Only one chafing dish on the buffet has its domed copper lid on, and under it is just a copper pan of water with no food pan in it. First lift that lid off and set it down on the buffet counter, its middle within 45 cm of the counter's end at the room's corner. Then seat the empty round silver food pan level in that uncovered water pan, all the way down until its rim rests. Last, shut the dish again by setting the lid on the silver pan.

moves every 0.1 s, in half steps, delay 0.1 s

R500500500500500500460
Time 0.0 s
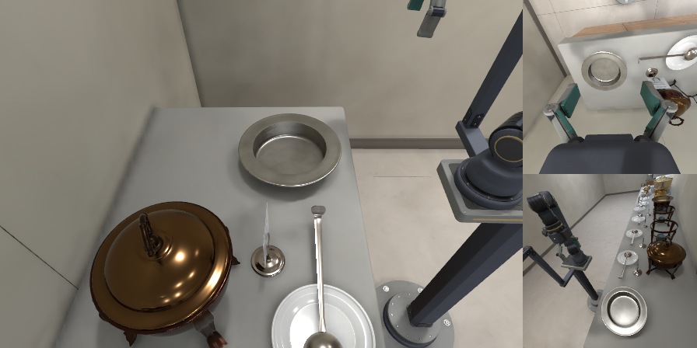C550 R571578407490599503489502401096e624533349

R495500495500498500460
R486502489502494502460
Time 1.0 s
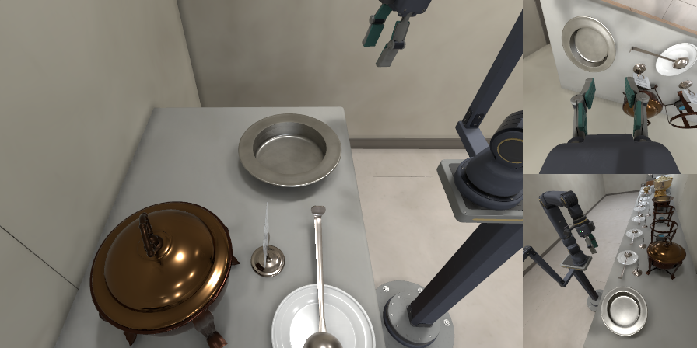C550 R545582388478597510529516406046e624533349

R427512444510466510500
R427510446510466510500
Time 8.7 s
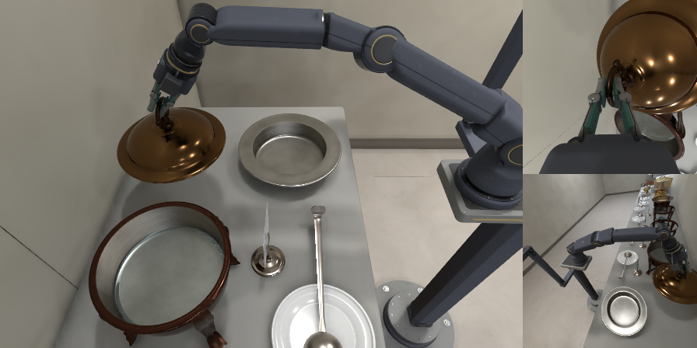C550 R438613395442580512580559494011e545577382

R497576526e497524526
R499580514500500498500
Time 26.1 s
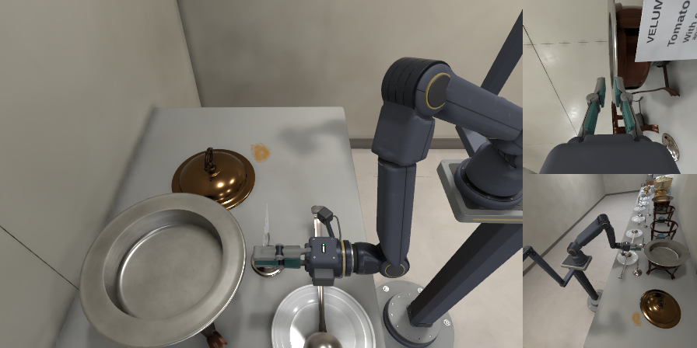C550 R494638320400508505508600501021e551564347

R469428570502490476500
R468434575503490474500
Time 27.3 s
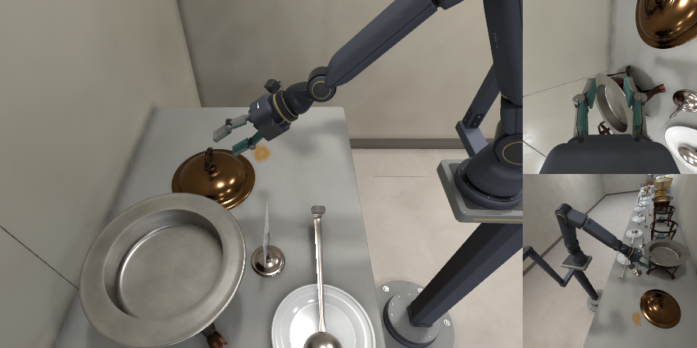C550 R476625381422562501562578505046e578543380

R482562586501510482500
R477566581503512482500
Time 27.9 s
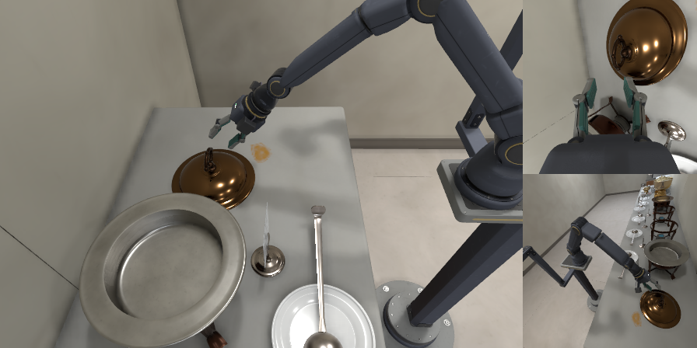C550 R467648405438577513578563496046e559558382

R475538514504510491500
R485518503503506496500
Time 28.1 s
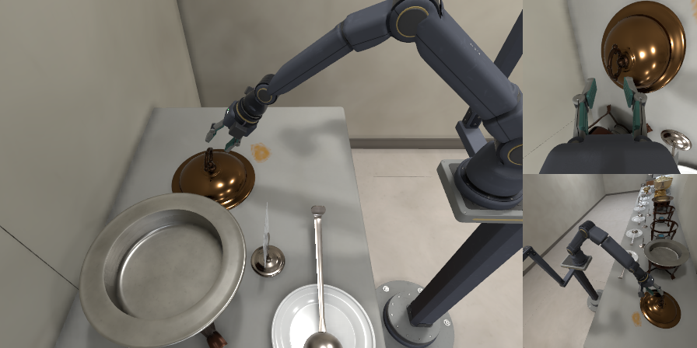C550 R464653406442580516580560494046e554563379

R494506501
R498502500
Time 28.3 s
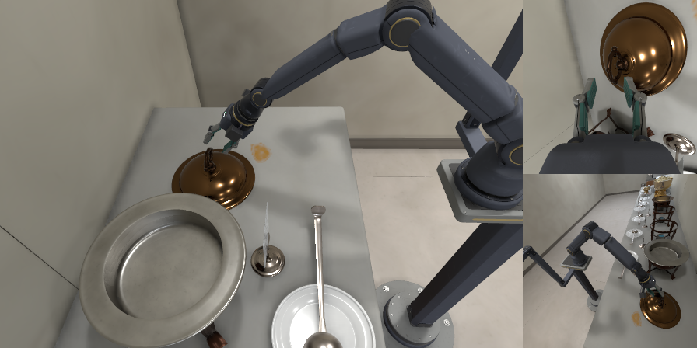C550 R463653407442580517580559493046e553564378

hold
hold
R491510502
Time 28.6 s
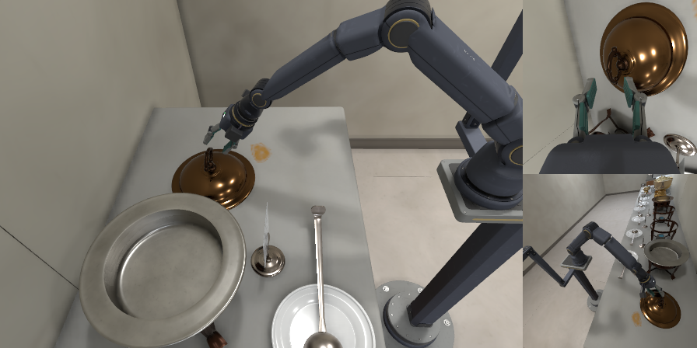C550 R463653407442580517580559493046e553564378

R483524505
R474536507
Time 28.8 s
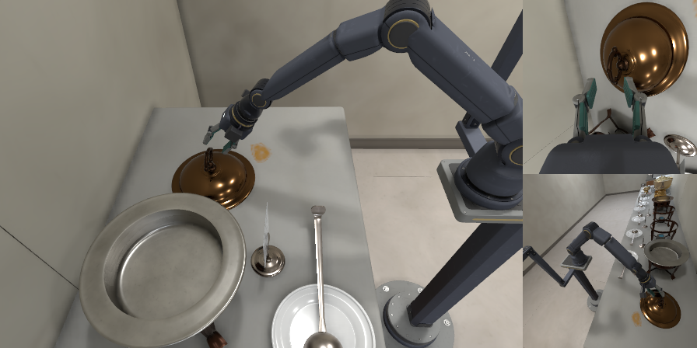C550 R462655407442580517580559493046e551566379

R468544508
R468544508
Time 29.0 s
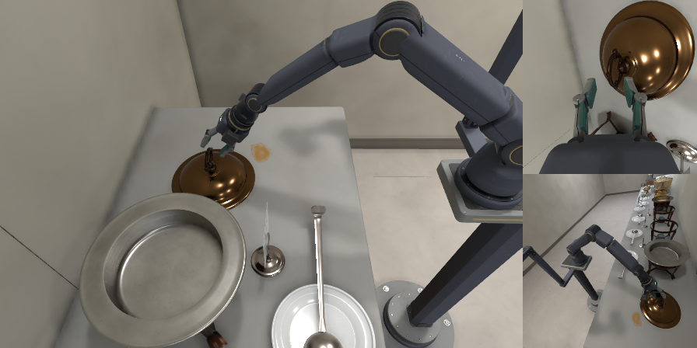C550 R458659408442580517580559493046e548572380

R472540509500500500484
R480528507
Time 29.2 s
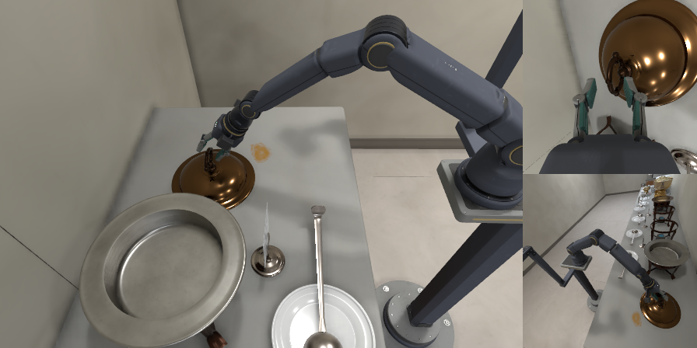C550 R455664409442580517580559493046e545577380

R489516504
R496508501
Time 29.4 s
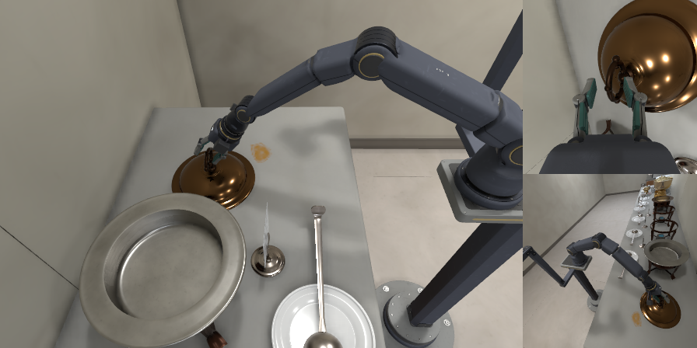C550 R453667409443580517580559493046e544579381

hold
R500500500
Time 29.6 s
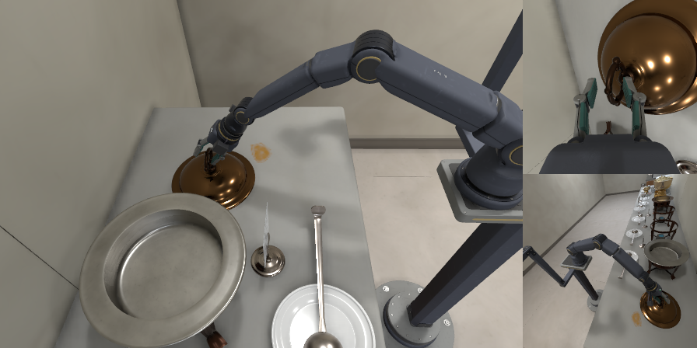C550 R453668410442580517580559493037e544580381

R500498500500500500467
hold
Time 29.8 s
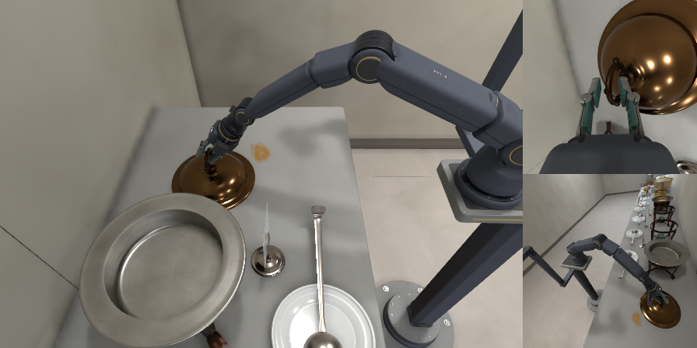C550 R453668410442580517580559493029e544580381

R500500500
hold
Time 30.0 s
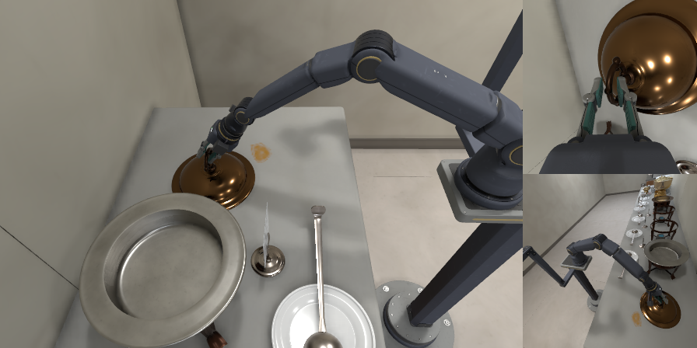C550 R453667410442580517580559493016e544579381

hold
hold
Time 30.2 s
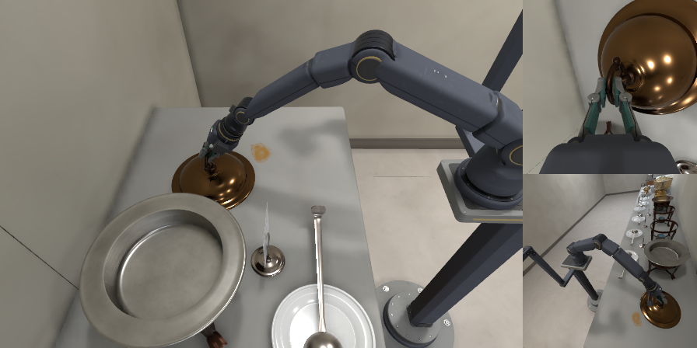C550 R453667410442580517580559493012e544579381

hold
hold
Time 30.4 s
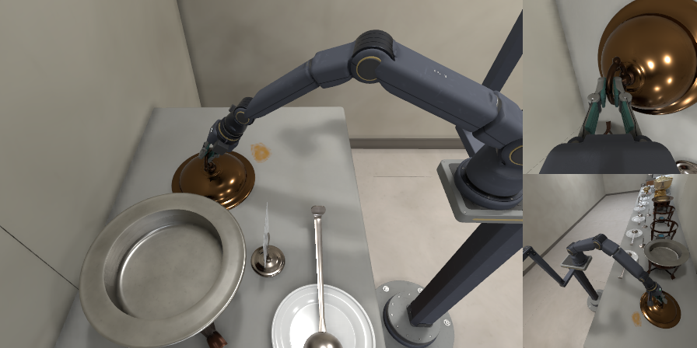C550 R453667410442580517580559493011e544580381

hold
hold
R500490500
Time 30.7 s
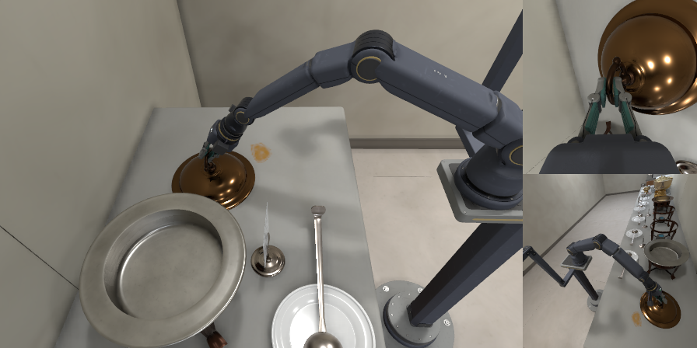C550 R453667410442580517580559493011e544580381

R500476500500500500500
R498450500500496502500
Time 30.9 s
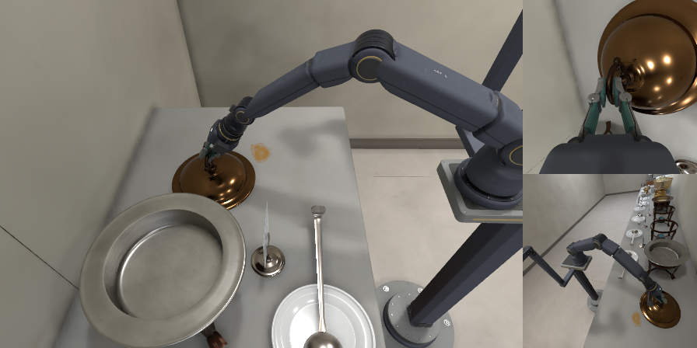C550 R453666410443580517580559493011e544578380

R498428500500492502500
R500406500500492500500
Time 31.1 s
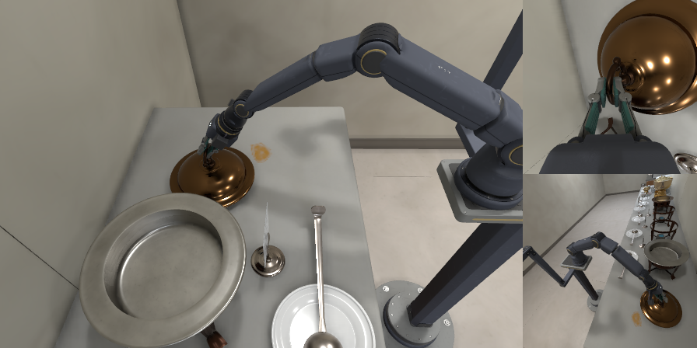C550 R453659409442580515580559495011e547574381

R500396500500490500500
R498392500500490502500
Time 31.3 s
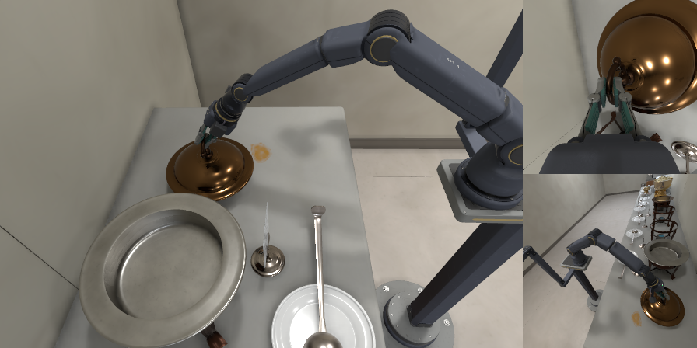C550 R453647409442580513581559498011e550569382

R498392500500490502500
R499392496502490502500
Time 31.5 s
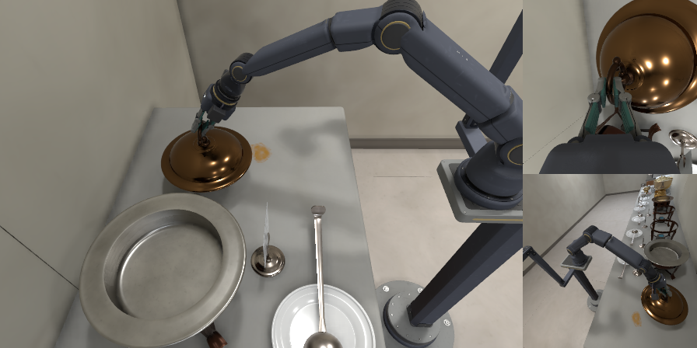C550 R453635409441580511581559501011e553565382

R498396489502490500500
R496398477500490500500e521476498
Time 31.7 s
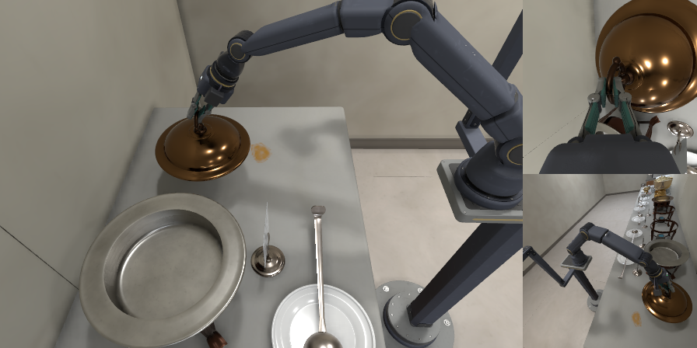C550 R453624408441580509581559505011e556562382

R497406461500488502500
R495430438500486502500
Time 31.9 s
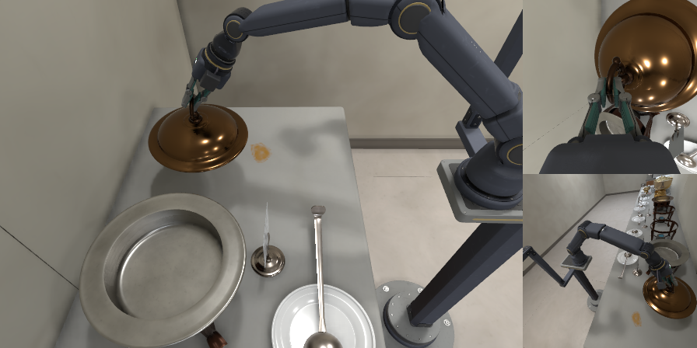C550 R452614404441580506581559508011e558559381

R492452413500484502500
R492478401500486502500
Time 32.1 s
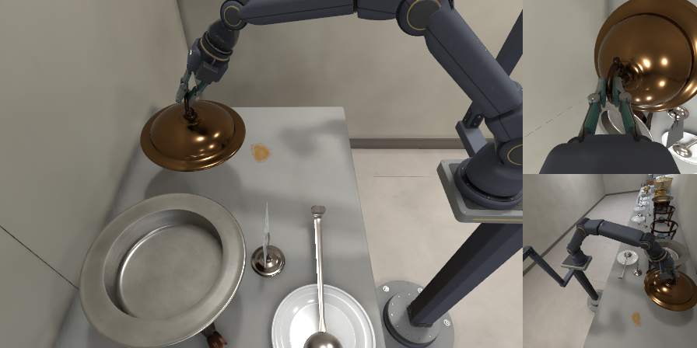C550 R452610398441580503580559511011e558558380

R492494397500488500500
R493500395500488500500
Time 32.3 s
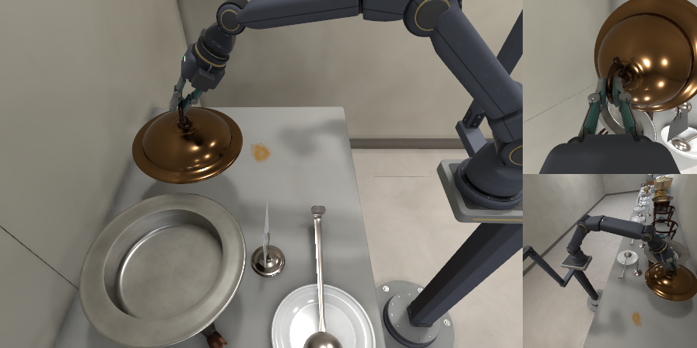C550 R451608384440580500579559516011e558556373

R492498397500488500500
R492496397500488500500
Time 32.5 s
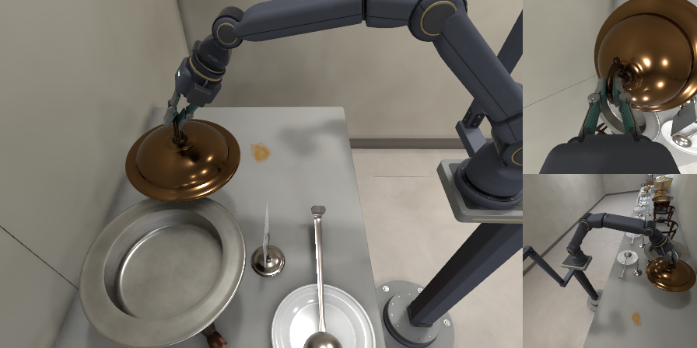C550 R450608372440580497578559520011e558556369

R493494395498490502500
R494492397498490502500
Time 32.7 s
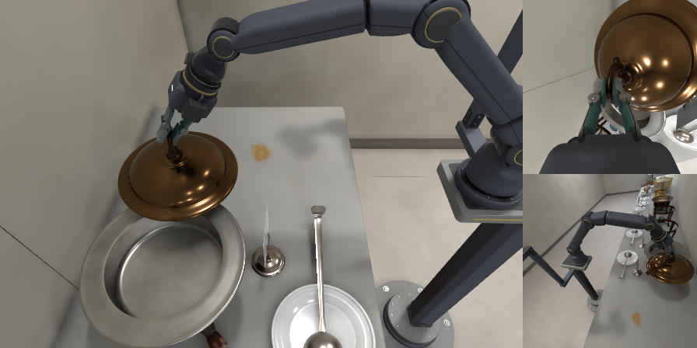C550 R449608360440580495577559523011e557556364

R492492397500488500500
R492490397500488500500
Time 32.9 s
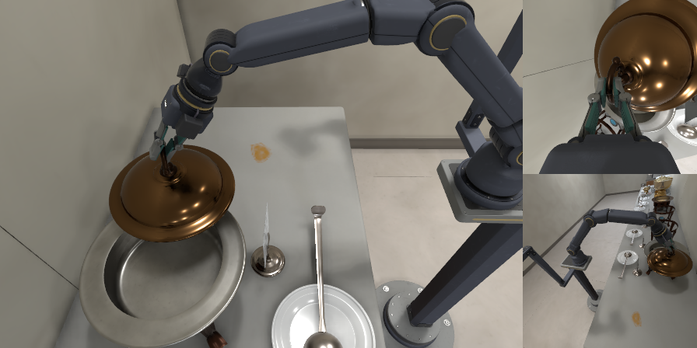C550 R448607349441580492576559526011e556557359

R493488395500490502500
R494490399500490502500
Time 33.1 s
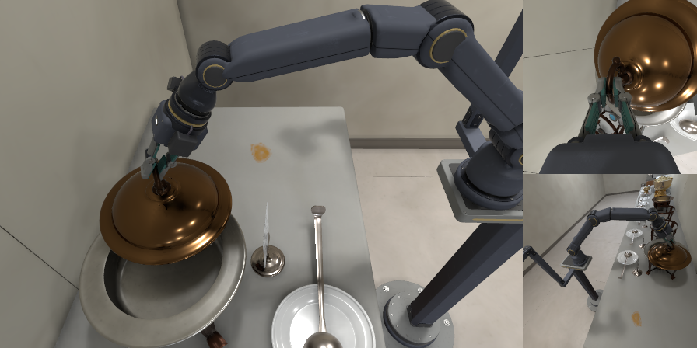C550 R447606338441580490575559529011e555559354

R493496403500490500500
R495510426500492498500
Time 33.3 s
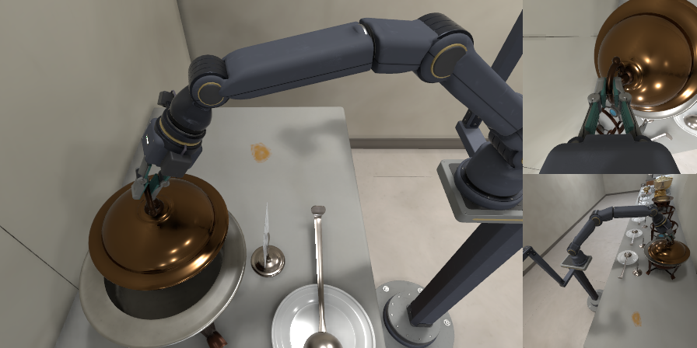C550 R446606327441580488574559532011e553562349

R497520449501494496500
R498518477503496494500
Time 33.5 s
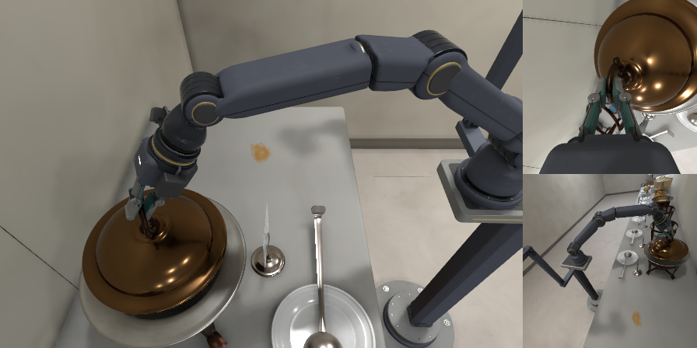C550 R446609321443581487574557534011e551565346

R499510492
R500502502500500498500
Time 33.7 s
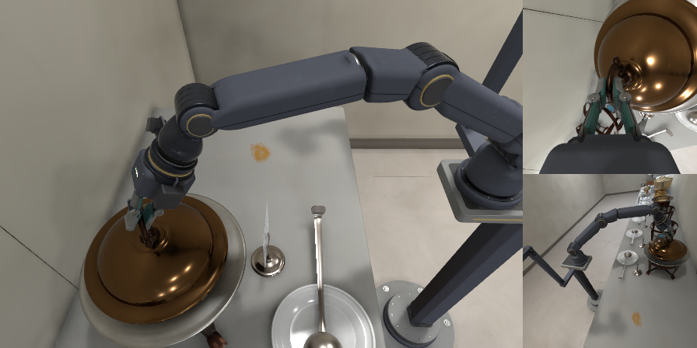C550 R446610320445582487575556535011e550567345

hold
hold
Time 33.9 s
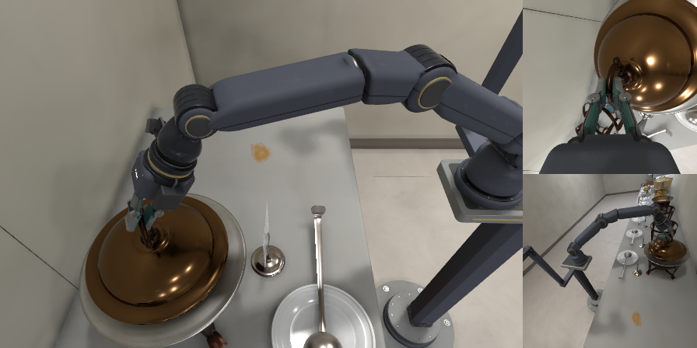C550 R446610320445583487575555535011e549567345

hold
R502508500500500498500
R502520498
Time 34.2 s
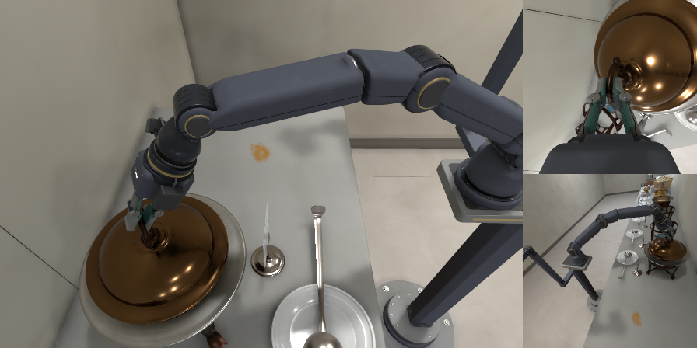C550 R446610320445583487576555535011e549568345

R502524498500500498500
R502520500500500498500
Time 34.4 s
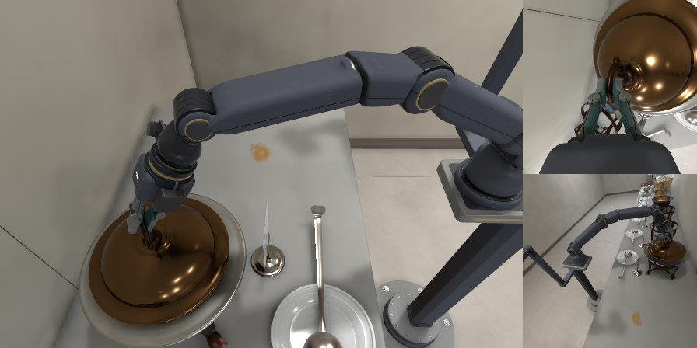C550 R446613320446583487576555535011e549568345

R502514500
R500508500
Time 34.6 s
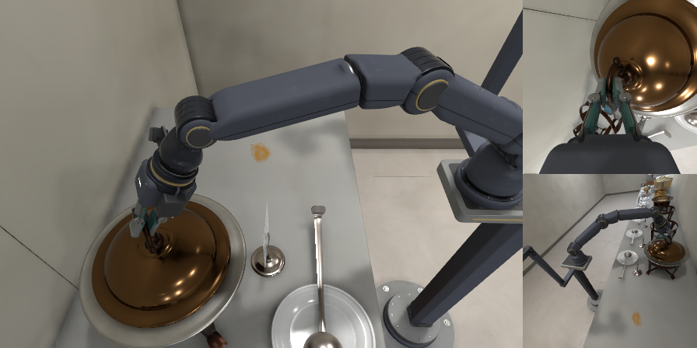C550 R446616320447584488577554535011e549568345

R500502500
hold
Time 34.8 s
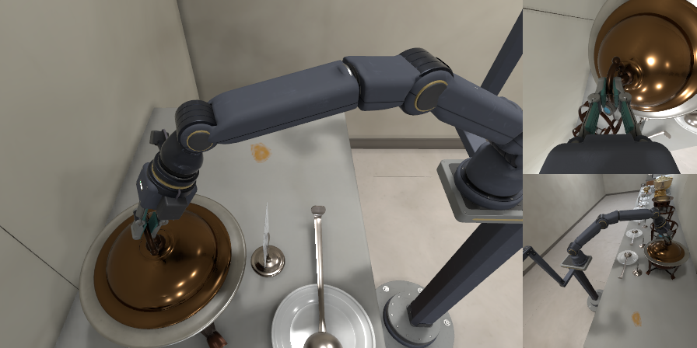C550 R446617320447584487577554535011e549569345

R502500500
hold
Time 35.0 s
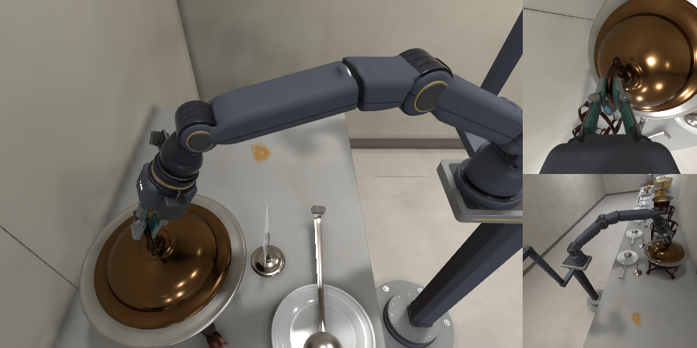C550 R446617320447584487577554535011e549568345

hold
R500502500500500500515
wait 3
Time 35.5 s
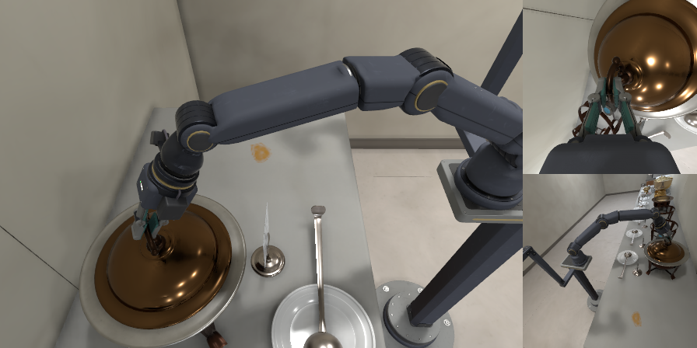C550 R446617320447584487577554535011e549568345

hold
hold
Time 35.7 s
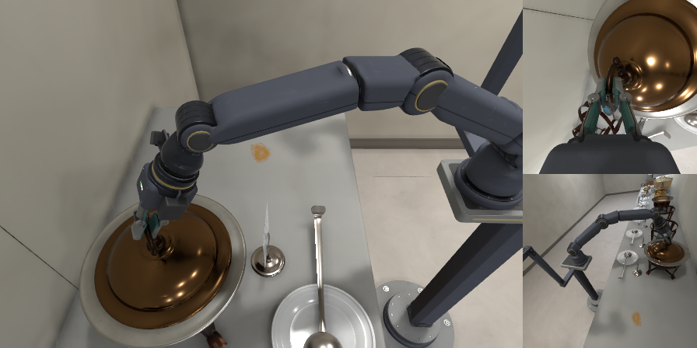C550 R446617320447584487577554535017e549568345

hold
hold
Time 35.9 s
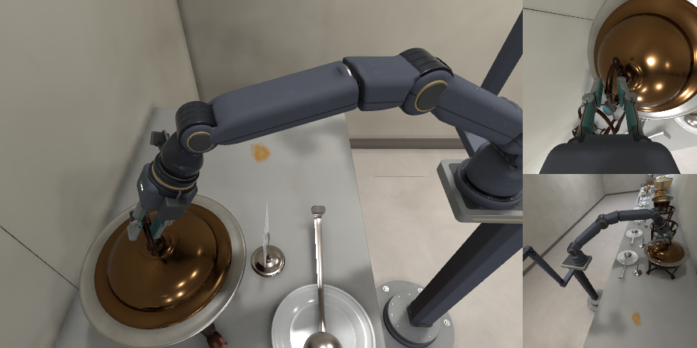C550 R446617320447584487577554535026e549568345

R500498500500500500520
R506490501
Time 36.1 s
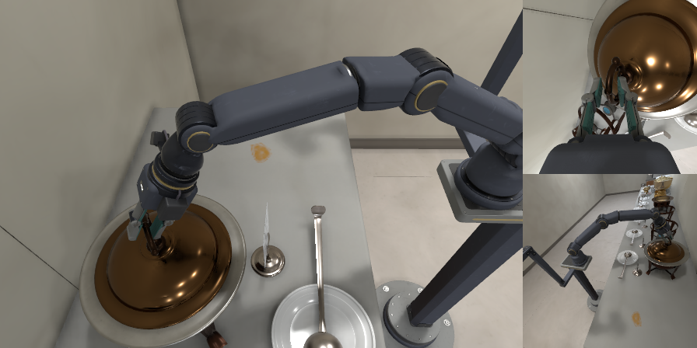C550 R446617320447584487577554535027e549568345

R515476505500500500540
R531454508500500500534
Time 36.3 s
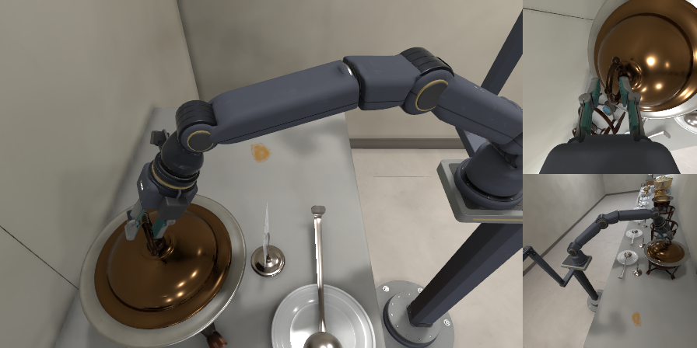C550 R447615320447584487577554535041e550566346

R547438511
R564432516
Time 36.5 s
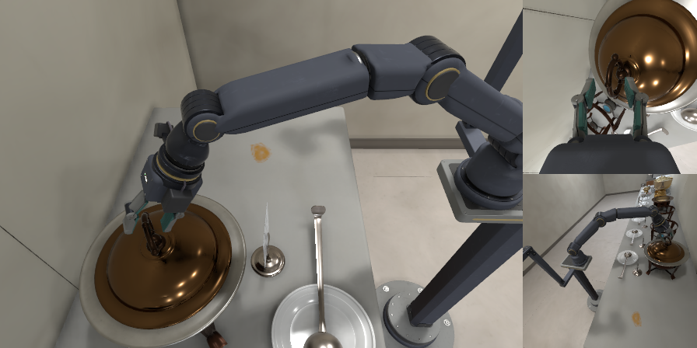C550 R451610321447584487576554535058e555559347

R574434520
R570444517
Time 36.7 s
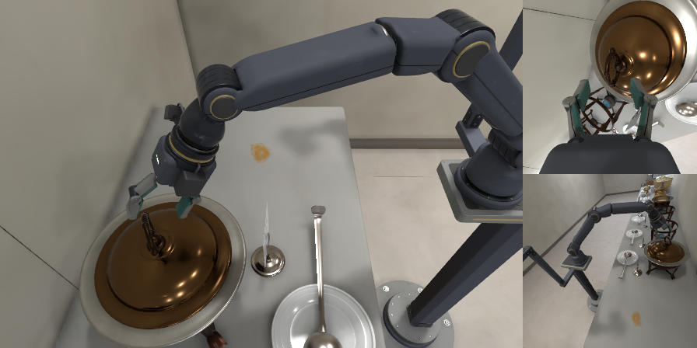C550 R459602323446584487576554535070e564551349

R559456513
R539472509
